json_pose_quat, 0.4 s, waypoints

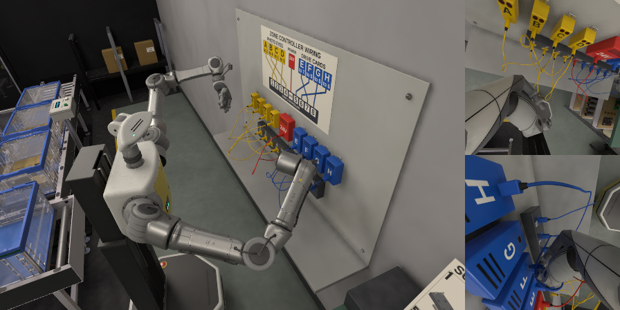R 717 41 1065, 49 87 -8, -6 -6 -100, 0, tips 17 38 134, 17 61 136, 7 48 67, -11 47 60. L 437 401 1171, -25 -89 -38, -38 -27 88, 10, tips 15 -32 134, 16 -69 135, 7 -47 80, -11 -43 71. Base. Camera 365 -898 1856, 5 80 -60, 99 -14 -10
{"right": {"position": [0.717, 0.041, 1.065], "rotation": [0.657, -0.710, 0.196, -0.163], "gripper": 0.000, "thumb": [0.017, 0.038, 0.134], "index": [0.017, 0.061, 0.136], "middle": [0.007, 0.048, 0.067], "ring": [-0.011, 0.047, 0.060]}, "left": {"position": [0.437, 0.401, 1.171], "rotation": [0.558, 0.796, -0.233, 0.010], "gripper": 0.010, "thumb": [0.015, -0.032, 0.134], "index": [0.016, -0.069, 0.135], "middle": [0.007, -0.047, 0.080], "ring": [-0.011, -0.043, 0.071]}, "base": [0.000, 0.000, 0.000]}

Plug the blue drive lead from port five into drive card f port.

{"right": {"position": [0.727, 0.044, 1.064], "rotation": [0.657, -0.710, 0.196, -0.164], "thumb": [0.022, 0.075, 0.116], "index": [0.025, 0.023, 0.115], "middle": [0.007, 0.048, 0.068], "ring": [-0.011, 0.046, 0.060]}, "left": {"gripper": 0.011, "thumb": [0.016, -0.031, 0.134]}}
